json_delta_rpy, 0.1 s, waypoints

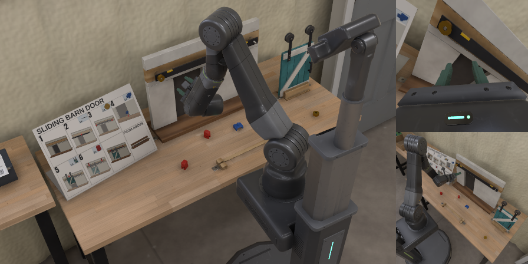R 590 123 270, 97 4 -22, 18 -74 65, 44. Base. Camera -846 713 1430, 68 -30 -67, -44 -90 -4

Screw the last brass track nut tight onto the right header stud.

{"arm": {"position": {"x": -7.9, "y": -29.3, "z": -12.2}, "rotation": {"roll": -6.7, "pitch": 5.2, "yaw": 0.3}}, "base": {"forward": 0.2, "left": 0.7, "turn_left": 0.0}}
